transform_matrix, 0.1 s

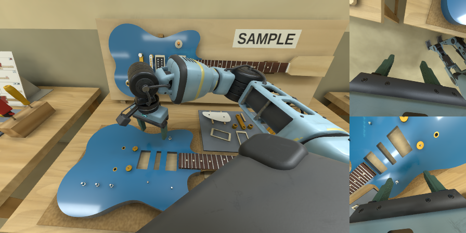R 457 -118 953, 0 0 -100, 84 54 0, 82. L 354 400 1031, 0 0 -100, -59 -81 0, 70. Base. Head -32 45. Camera 187 -43 1302, 60 -37 -71, -53 -85 0
right matrix: -0.536 0.844 -0.002 0.457 0.844 0.536 0.003 -0.118 0.004 0.000 -1.000 0.953; gripper: 0.082
left matrix: 0.806 -0.592 -0.004 0.354 -0.592 -0.806 0.004 0.400 -0.005 -0.001 -1.000 1.031; gripper: 0.070
base: 0.000 0.000 0.000
head: -0.557 0.785

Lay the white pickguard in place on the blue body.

right matrix: -0.748 0.663 -0.004 0.453 0.663 0.748 -0.001 -0.166 0.002 -0.004 -1.000 0.951
left matrix: 0.806 -0.592 -0.004 0.355 -0.592 -0.806 0.004 0.400 -0.006 -0.001 -1.000 1.031; gripper: 0.069
head: -0.555 0.785
